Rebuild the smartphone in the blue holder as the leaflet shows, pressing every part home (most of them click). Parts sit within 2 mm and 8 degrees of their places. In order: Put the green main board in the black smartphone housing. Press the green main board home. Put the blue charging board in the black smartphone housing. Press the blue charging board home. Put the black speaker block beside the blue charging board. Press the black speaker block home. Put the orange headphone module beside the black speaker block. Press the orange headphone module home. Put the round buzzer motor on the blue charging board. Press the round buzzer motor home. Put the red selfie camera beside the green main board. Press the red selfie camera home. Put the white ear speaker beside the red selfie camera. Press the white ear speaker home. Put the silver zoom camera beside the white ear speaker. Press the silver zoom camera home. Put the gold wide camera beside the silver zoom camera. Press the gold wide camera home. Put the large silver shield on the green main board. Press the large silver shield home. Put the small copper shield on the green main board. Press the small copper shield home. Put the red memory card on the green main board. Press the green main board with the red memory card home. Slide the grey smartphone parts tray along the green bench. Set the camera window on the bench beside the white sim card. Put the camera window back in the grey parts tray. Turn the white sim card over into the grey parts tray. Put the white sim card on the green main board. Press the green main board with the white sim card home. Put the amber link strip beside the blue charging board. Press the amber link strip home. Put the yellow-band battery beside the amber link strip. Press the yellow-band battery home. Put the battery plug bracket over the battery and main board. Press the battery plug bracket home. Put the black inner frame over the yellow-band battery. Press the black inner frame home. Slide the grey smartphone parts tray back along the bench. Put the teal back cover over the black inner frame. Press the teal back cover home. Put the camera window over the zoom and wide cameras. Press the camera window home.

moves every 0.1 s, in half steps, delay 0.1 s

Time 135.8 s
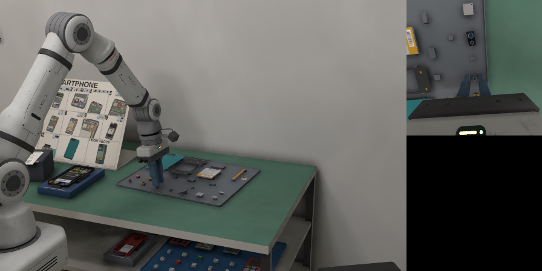C518 R468676675512599494453500412018e419552629

R499504498
hold
hold
R500498500500500500497
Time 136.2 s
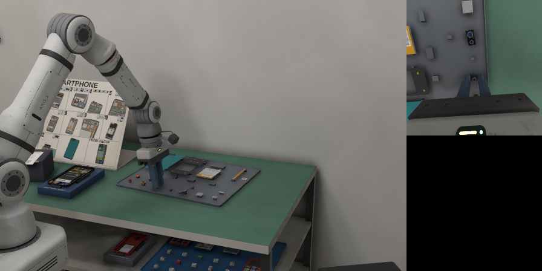C518 R467677675512599494453500412018e419552629

hold
R500500500
R500500500500500500497
hold
R500500500500500500497
